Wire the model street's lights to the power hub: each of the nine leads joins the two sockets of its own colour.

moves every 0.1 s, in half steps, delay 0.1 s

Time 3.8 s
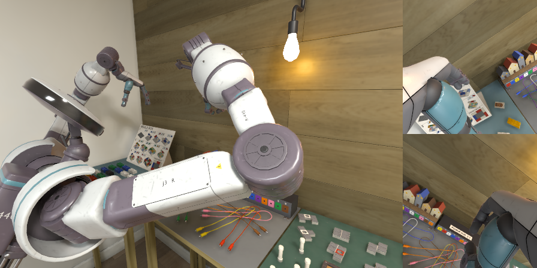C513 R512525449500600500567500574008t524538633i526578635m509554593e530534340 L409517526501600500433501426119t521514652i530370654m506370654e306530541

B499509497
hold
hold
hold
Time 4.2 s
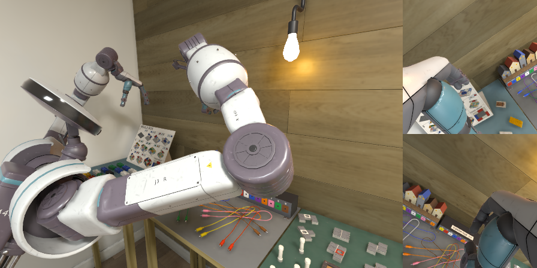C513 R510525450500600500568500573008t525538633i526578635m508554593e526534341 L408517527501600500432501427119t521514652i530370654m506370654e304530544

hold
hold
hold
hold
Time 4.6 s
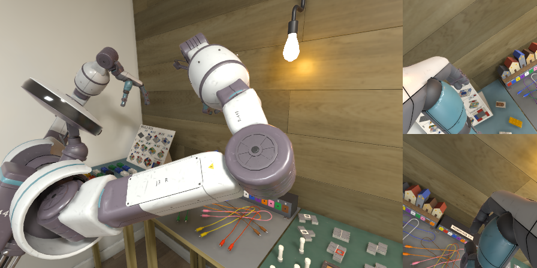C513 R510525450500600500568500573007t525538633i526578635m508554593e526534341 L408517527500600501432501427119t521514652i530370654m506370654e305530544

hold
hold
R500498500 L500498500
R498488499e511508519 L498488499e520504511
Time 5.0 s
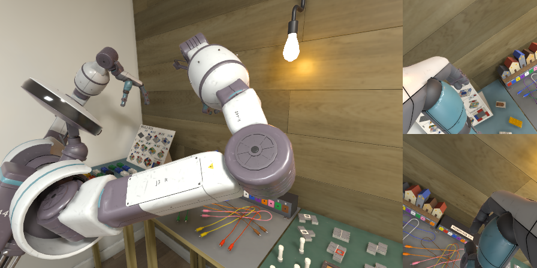C513 R510525450500600500568500573007t525538633i526578635m508554593e526534341 L408517527500600501432501427119t521514652i530370654m506370654e305530544

R498472499e517508534 L497472498e535502517
R500460500e516498538 L501460498e539492518
R500452500500500500500e511486537 L500452500500500500500e534478512
R497440500e509476540 L498440499e525462504
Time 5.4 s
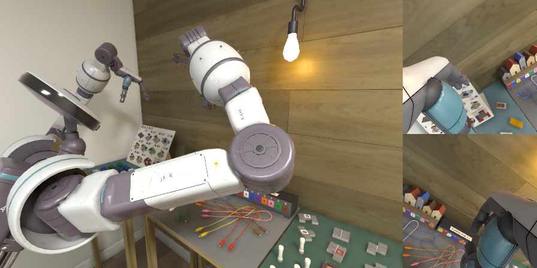C513 R510517449500600500568500573007t525538633i526578635m508554593e529534348 L408509527501600501432501427119t521514652i530370654m506370654e311529547

R497442498e505472535 L497442498e512454497
R498452499e503472522 L498452499e504456495
R500458500e502474517 L500460500e501460496
R500460500e500472516 L502460501e500460497
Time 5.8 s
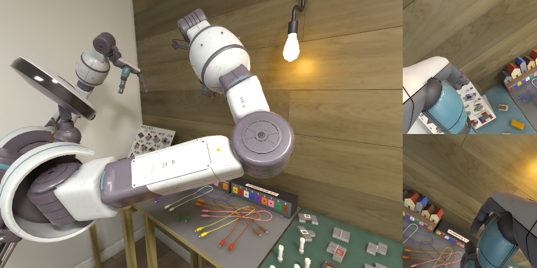C513 R510506449500600500568500573007t525538633i526578635m508554593e530528353 L407498526501600501432501427119t521514652i530370654m506370654e313520547

R499456502e500468516 L500456500e500456497
R500454500e498464512 L500452500e499454494
R500456500e497464507 L500454497501500498500e501458496
R500460500501500498500e496464502 L500460497e500462497
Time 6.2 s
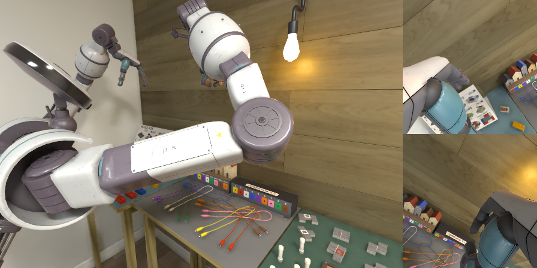C513 R510497449500600500568500573007t525538633i526578635m508554593e529521356 L407489526501600501432501427119t521514652i530370654m506370654e313511546

R500458500e497460500 L500460500e498460496
R502458501500500500500e496458499 L500460503e498456496
R503468502e494460495 L502468504499500502500e494460495
R502482504e497474495 L503480502e495472496
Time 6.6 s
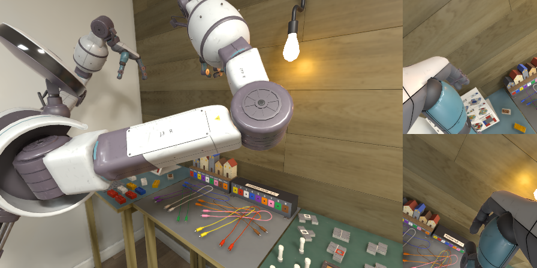C513 R510490449501600500568499573007t525538633i526578635m508554593e529515356 L407481526501600501432502427119t521514652i530370654m506370654e313505545

R503496502499500502500 L505496504
R503504502
hold
hold
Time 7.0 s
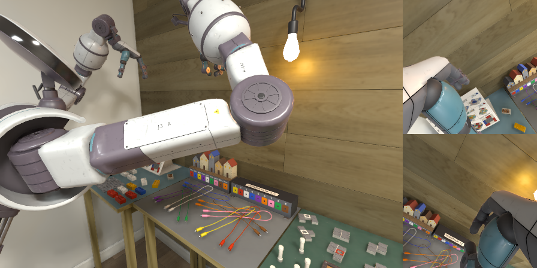C513 R510489450500600500568501573007t525538633i526578635m508554593e528512355 L408481527501600500432501427119t521514652i530370654m506370654e312502545

hold
E502498
E513486
E528468
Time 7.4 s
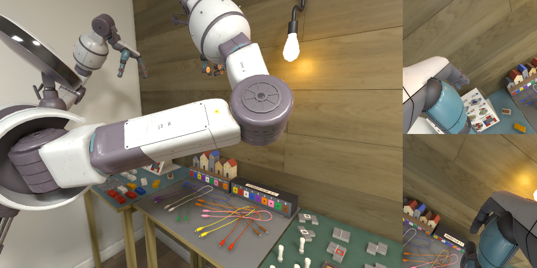C513 R510489450500600500568500573007t525538633i526578635m508554593e528512355 L408480527501600501432501427119t521514652i530370654m506370654e312501545

E538457
E531464
hold
hold
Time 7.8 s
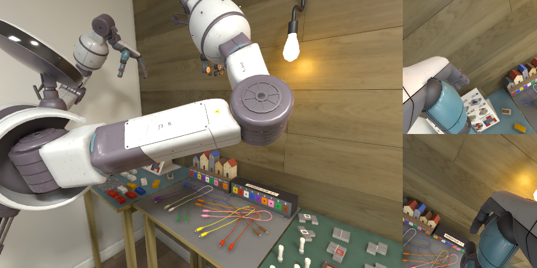C513 R510489450500600500568500573007t525538633i526578635m508554593e528512355 L408480527501600501432501427119t521514652i530370654m506370654e312501545

hold
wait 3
L500500500
R499500501
R500500506501500499500
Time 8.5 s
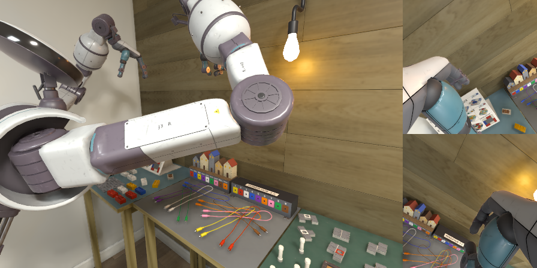C513 R510489450500600500568500573007t525538633i526578635m508554593e528512355 L408480527501600501432501427119t521514652i530370654m506370654e312501545

R501504513503500497500
R503506521504498496500e500500503
R503510530503498494500e500498506
R504510537506498495500e500498506
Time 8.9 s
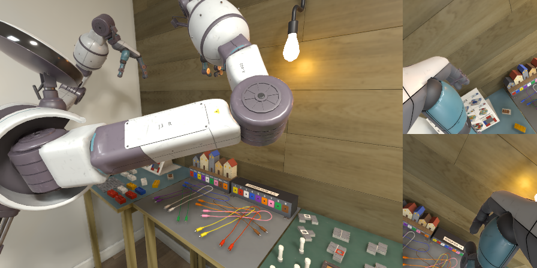C513 R511490453502600502567497574007t525538633i526578635m508554593e529512356 L408480527501600501432501427119t521514652i530370654m506370654e312501545

R503514544507498493500e501502504
R502516550510496490500e500500506
R504520557510494488500e501504510
R503522562510494488500e503506509
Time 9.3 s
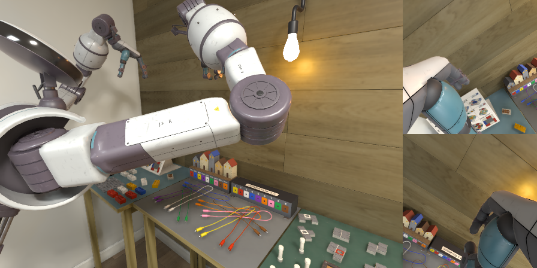C513 R512493463508599507565490575007t525538633i526578635m508554593e528512357 L408480527501600501432501427119t521514652i530370654m506370654e312501545

R502522569513492488500e501504513
R500526574513490485500e501504513
R497530576515488484500e501506516
R493528580516486482500e501504513
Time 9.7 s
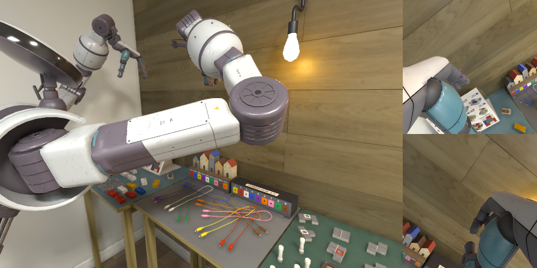C513 R512498477517597515559478578007t525538633i526578635m508554593e529512361 L408480527501600501432501427119t521514652i530370654m506370654e312502545

R490534583516484479500e501506516
R486540584518482478500e501508516
R478542586518478478500e501508513
R471544587516474477500e501506516
